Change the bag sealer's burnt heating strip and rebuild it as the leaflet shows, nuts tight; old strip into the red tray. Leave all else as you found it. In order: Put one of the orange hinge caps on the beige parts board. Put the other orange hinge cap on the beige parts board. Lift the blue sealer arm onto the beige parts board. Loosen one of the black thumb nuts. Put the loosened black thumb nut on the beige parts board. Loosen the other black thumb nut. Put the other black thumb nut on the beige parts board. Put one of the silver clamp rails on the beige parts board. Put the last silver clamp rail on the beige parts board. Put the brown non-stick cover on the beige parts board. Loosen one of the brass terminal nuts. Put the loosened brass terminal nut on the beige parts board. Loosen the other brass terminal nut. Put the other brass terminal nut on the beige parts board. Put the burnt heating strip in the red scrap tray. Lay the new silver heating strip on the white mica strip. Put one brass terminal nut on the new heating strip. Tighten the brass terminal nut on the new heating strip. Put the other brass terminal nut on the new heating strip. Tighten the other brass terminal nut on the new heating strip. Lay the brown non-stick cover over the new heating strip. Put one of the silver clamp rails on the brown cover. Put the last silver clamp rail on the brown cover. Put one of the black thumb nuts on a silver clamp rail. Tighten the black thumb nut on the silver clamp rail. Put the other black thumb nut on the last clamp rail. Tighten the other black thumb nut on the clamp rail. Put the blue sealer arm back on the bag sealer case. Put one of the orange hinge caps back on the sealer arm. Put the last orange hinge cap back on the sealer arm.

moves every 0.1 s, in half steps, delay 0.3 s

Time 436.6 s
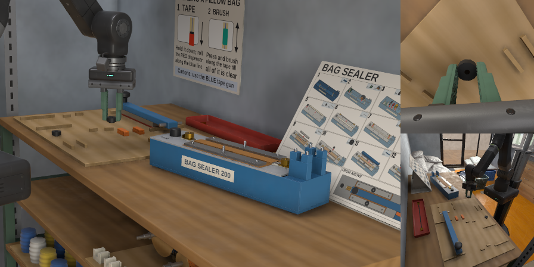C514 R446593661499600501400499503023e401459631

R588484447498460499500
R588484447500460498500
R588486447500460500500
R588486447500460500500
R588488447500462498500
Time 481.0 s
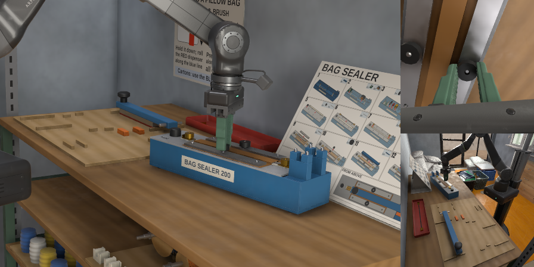C514 R512593602500600500463500407023e441475605

R498502499500608500500
R498502499500610500500
R498502499500610500500
R498502499500610500500
R498502499500610500500
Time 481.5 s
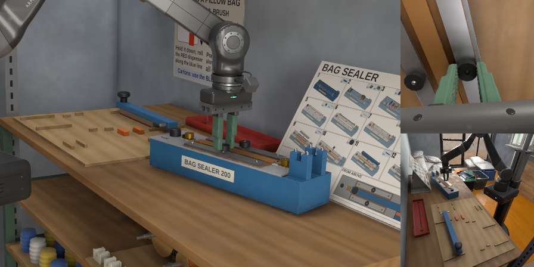C514 R512593602500600500414500449023e441475605

R498502499500612500500
R498502499500612500500
R498502499500610500500
R497502497500610500500
R497502497500610500500
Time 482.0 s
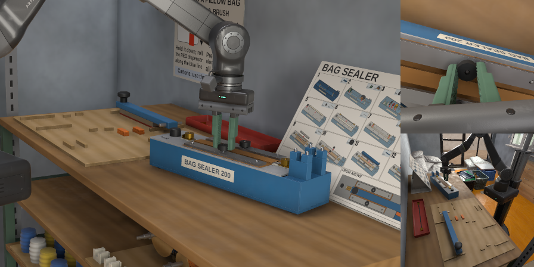C514 R512593602500600500413500550023e441475605

R497502497500610500500
R497502497500610500500
R498502499500612500500
R498502499500612500500
R496502499500610500500
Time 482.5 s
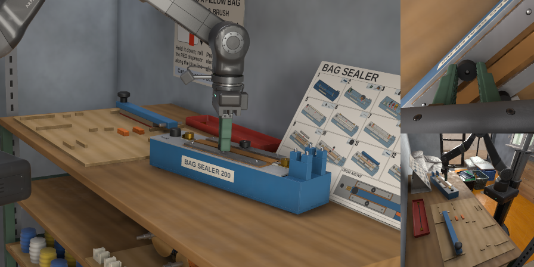C514 R512593602500600500500500600023e441475605

R496502499500610500500
R496502499500610502500
R496502499500610502500
R496502499500610500500
R496502499500610500500
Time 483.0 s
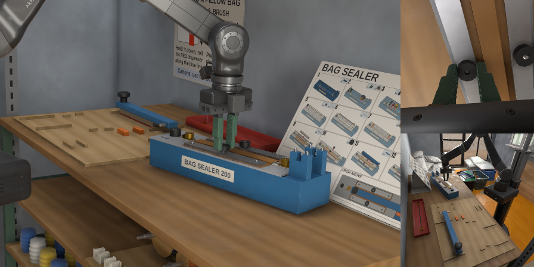C514 R512593602500600500587500549023e441475605

R496502499500612500500
R496502499500612500500
R498502499500610500500
R498502499500602500512
R498502499500564500500
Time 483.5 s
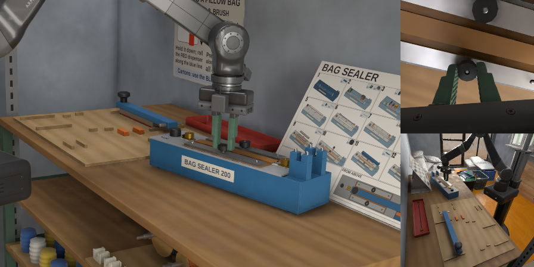C514 R512593602500600500586500449023e441475605

hold
R498500499500504500500
R496496501500494500500
R496496501500454498500
R496498501500412498500
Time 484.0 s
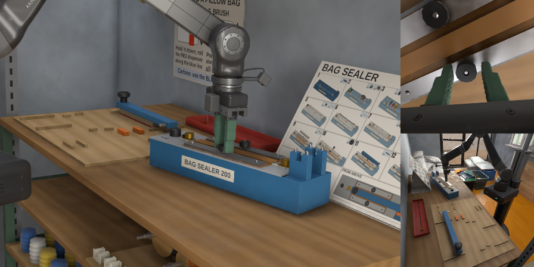C514 R512594602500600500543500410035e441475605

R498498500500394500500
R498498499500390500500
R498498499500390500500
R498498500500390500500
R498498500500390500500
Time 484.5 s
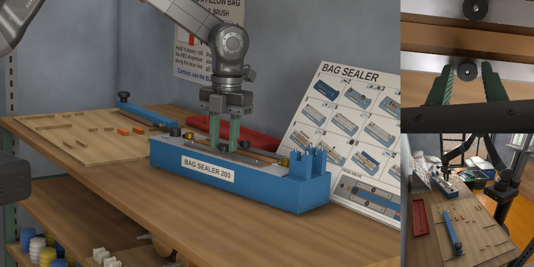C514 R512593602500600500589500455035e441475605

R496498501500392500500
R496498499500392500500
R498498499500390500500
R498498500500390500500
R498498500500390500500
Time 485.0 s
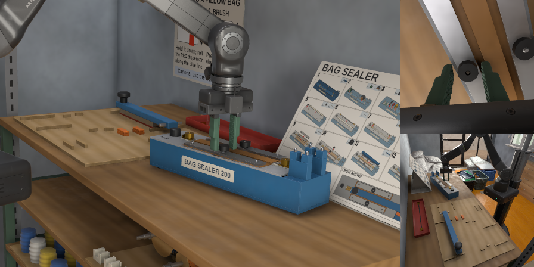C514 R512593602500600500583500556035e441475605

R498498500500390500500
R498498499500392500500
R498498499500392500500
R498498500500390500500
R496498501500390498500
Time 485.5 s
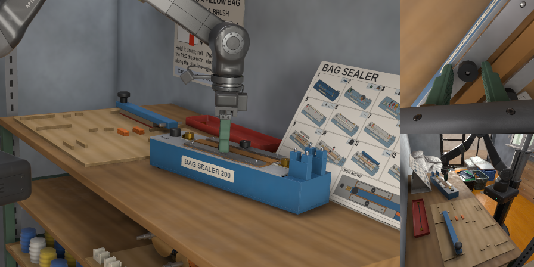C514 R512593602500600500492500600035e441475605

R496498501500390498500
R498498499500390500500
R498498499500390500500
R498498500500392500500
R498498500500392500500
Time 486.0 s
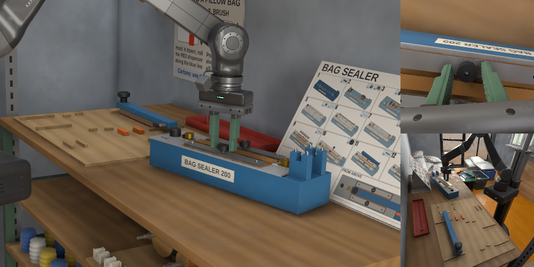C514 R512593602500600500409500542035e441475605

R498498500500390498500
R496498499500390498500
R496496499500390500500
R498498500500398500465
R498498500500438500500
